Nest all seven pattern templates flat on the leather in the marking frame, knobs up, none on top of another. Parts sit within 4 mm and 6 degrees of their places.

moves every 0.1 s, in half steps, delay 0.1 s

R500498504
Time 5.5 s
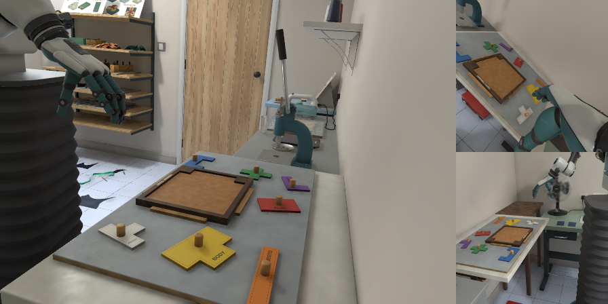C517 R435532406500600500600500491096t515488623i521606624m504606625r487607622l472604602e361447355

hold
Ri501500500r500489501l500498501
Ri502500500m501500500r500458494l502476507
Rm502500500r502437467l506446496
Rm502500500r503452448l507440467
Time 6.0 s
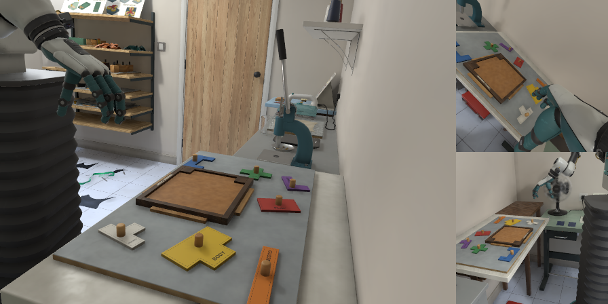C517 R435532406500600500600500491096t515488623i523605624m505606625r488560612l475574609e361447355

Ri501500500l505464455
Rl501491467
Rl500501486
Rr500500498l500501496
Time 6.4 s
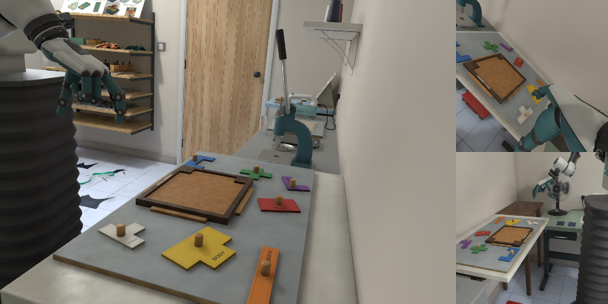C517 R435532406500600500600500491096t515488623i524605624m506606625r490540570l479538563e361447355

R502498502r500500496l500501497
R504496500500502500500r500500498
R506494495500504498500r500500498
R509494491502508496500
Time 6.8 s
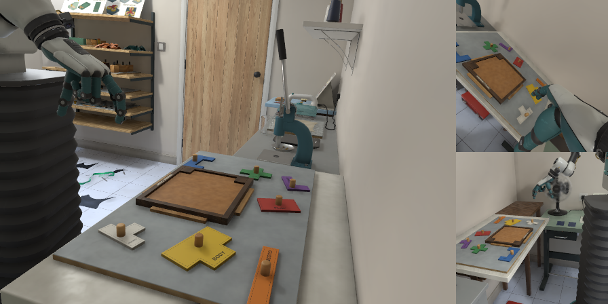C517 R435531405500600500599500490096t515488623i524605624m506606625r490540567l478539560e361447355

R513492485503510494500
R516490478503514492500
R519490472505518491500
R521490468507520489500
